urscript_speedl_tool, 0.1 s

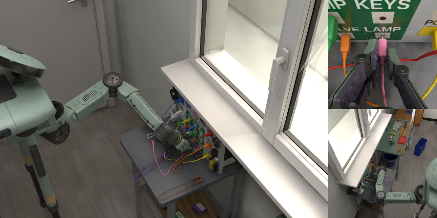R 122 1557 1409, 57 76 30, 47 0 -89, 11. Base. Camera 2361, -1 68 74, 100 1 0

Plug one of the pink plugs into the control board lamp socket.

speedl(in_tool([0.016, -0.005, 0.029, 0.00, 0.00, 0.00]), a=5)
rq_move(255)
set_base([0.000, 0.000, 0.00])
